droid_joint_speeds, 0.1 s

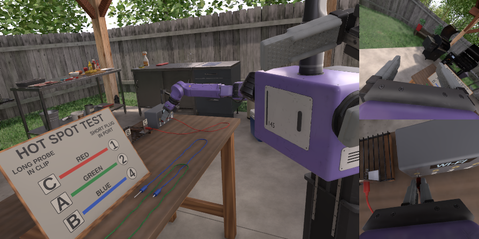R joints 125 119 64 83 49 70 -9, 333 -794 59, 42 -36 -83, -67 -74 -2, 12. L joints 155 105 78 124 64 78 17, 448 429 472, 97 -12 -21, -3 -93 37, 94. Torso joints 764. Base. Camera 596 588 515, -24 -92 -32, -96 28 -9

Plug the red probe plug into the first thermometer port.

[0.01, -0.02, -0.01, -0.01, 0.00, 0.00, 0.01, 1.00, 0.00, 0.00, 0.00, 0.00, 0.00, 0.00, 0.00, 0.00, 0.000, 0.000, 0.000, 0.00]
